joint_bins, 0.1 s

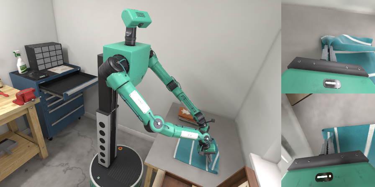R joints 47 2 -61 43 20 -50 -44, 772 -48 887, 51 1 -86, -86 0 -51, 3. L joints 42 23 -66 56 25 -29 -140, 773 200 876, 67 -14 -73, -17 -98 4, 5. Torso joints 892. Base. Camera 530 -927 1740, -32 83 -47, 91 41 10

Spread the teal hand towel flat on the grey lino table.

125 130 127 132 124 128 132 0 126 130 127 129 122 135 126 0 128 128 128 128
